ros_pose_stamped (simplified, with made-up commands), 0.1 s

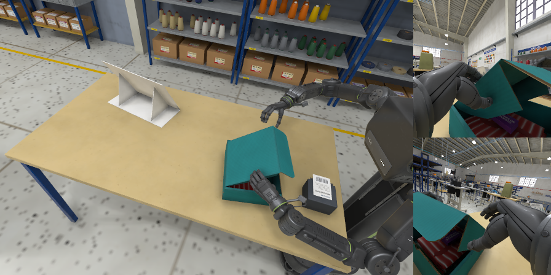R 515 -161 219, 22 66 -72, 86 21 46, 64, tips 13 1 105, 18 77 105, 4 78 105, -11 78 102, -23 78 91. L 570 115 176, 11 -90 -41, -77 19 -61, 36, tips 12 -15 104, 17 -62 105, 4 -64 105, -10 -66 102, -23 -64 92. Base. Camera 788 648 906, 2 -70 -72, -99 -10 7
right_pose: {position: {x: 0.5151, y: -0.1611, z: 0.2191}, orientation: {x: -0.513, y: -0.772, z: -0.362, w: 0.097}}
right_gripper: {position: 0.0638}
right_thumb: {thumb_x: 0.0126, thumb_y: 0.0009, thumb_z: 0.1046}
right_index: {index_x: 0.0179, index_y: 0.0771, index_z: 0.1055}
right_middle: {middle_x: 0.0038, middle_y: 0.0776, middle_z: 0.1052}
right_ring: {ring_x: -0.0105, ring_y: 0.0775, ring_z: 0.1024}
right_little: {little_x: -0.0225, little_y: 0.0776, little_z: 0.0907}
left_pose: {position: {x: 0.5699, y: 0.1154, z: 0.1760}, orientation: {x: 0.387, y: -0.747, z: 0.506, w: 0.190}}
left_gripper: {position: 0.0355}
left_thumb: {thumb_x: 0.0116, thumb_y: -0.0148, thumb_z: 0.1043}
left_index: {index_x: 0.0174, index_y: -0.0622, index_z: 0.1052}
left_middle: {middle_x: 0.0039, middle_y: -0.0637, middle_z: 0.1054}
left_ring: {ring_x: -0.0103, ring_y: -0.0661, ring_z: 0.1021}
left_little: {little_x: -0.0233, little_y: -0.0643, little_z: 0.0916}
base: {forward: 0.0000, left: 0.0000, turn_left: 0.000}

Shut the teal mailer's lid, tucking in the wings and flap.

right_pose: {position: {x: 0.4979, y: -0.1618, z: 0.2348}, orientation: {x: -0.571, y: -0.772, z: -0.277, w: 0.041}}
right_gripper: {position: 0.0641}
right_thumb: {thumb_x: 0.0125, thumb_y: 0.0011, thumb_z: 0.1045}
right_index: {index_x: 0.0179, index_y: 0.0773, index_z: 0.1055}
right_middle: {middle_x: 0.0038, middle_y: 0.0778, middle_z: 0.1052}
right_ring: {ring_x: -0.0105, ring_y: 0.0777, ring_z: 0.1024}
right_little: {little_x: -0.0229, little_y: 0.0792, little_z: 0.0907}
left_pose: {position: {x: 0.5704, y: 0.1142, z: 0.1752}, orientation: {x: 0.389, y: -0.746, z: 0.506, w: 0.192}}
left_gripper: {position: 0.0337}
left_thumb: {thumb_x: 0.0132, thumb_y: -0.0153, thumb_z: 0.1044}
left_index: {index_x: 0.0173, index_y: -0.0620, index_z: 0.1052}
left_middle: {middle_x: 0.0036, middle_y: -0.0615, middle_z: 0.1048}
left_ring: {ring_x: -0.0103, ring_y: -0.0660, ring_z: 0.1021}
left_little: {little_x: -0.0238, little_y: -0.0639, little_z: 0.0917}
